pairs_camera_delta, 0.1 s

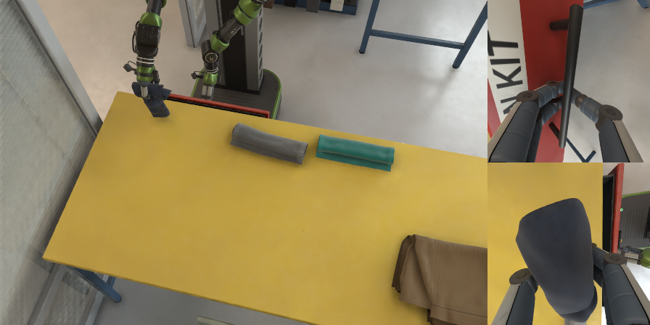R -342 -251 1729, 0 54 84, 28 -81 52, 2, tips 0 -9 144, 12 10 146, -12 11 146. L -158 -249 2014, -15 96 23, 18 -20 96, 0, tips 0 3 144, 12 -3 144, -12 -2 146. Base. Camera 2328, -3 -47 -88

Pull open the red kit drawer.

R: position x=+0 y=-1 z=+0 rotation rx=-0.1 ry=+0.0 rz=+0.0 grip=-2 thumb thumb_x=+0 thumb_y=+2 thumb_z=-1 index index_x=+0 index_y=-1 index_z=-1 middle middle_x=+0 middle_y=-2 middle_z=+0 | L: position x=+4 y=-13 z=+4 rotation rx=+0.8 ry=+0.4 rz=-0.3 thumb thumb_x=+0 thumb_y=-22 thumb_z=-14 index index_x=+0 index_y=+14 index_z=-8 middle middle_x=+0 middle_y=+18 middle_z=-10
